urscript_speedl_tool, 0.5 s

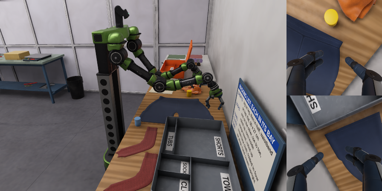R 498 691 1220, 0 100 0, -87 0 50, 55, tips 0 -36 146, 12 36 147, -12 36 147. L 473 691 1631, 0 100 0, 99 0 13, 55, tips 0 37 145, 12 -35 146, -12 -35 146. Base. Camera 849, -2 42 91, 100 5 0

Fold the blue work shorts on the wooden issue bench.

speedl(in_tool([-0.001, 0.001, 0.084, 0.00, 0.00, 0.00]), a=5) # right
rq_move(143) # right
set_thumb([0.000, 0.000, 0.000]) # right
set_index([0.000, 0.000, 0.000]) # right
set_middle([0.000, 0.000, 0.000]) # right
speedl(in_tool([0.000, -0.001, 0.084, 0.00, 0.00, 0.00]), a=5) # left
rq_move(144) # left
set_thumb([0.000, 0.000, 0.000]) # left
set_index([0.000, 0.000, 0.000]) # left
set_middle([0.000, 0.000, 0.000]) # left
set_base([0.000, 0.000, 0.000])
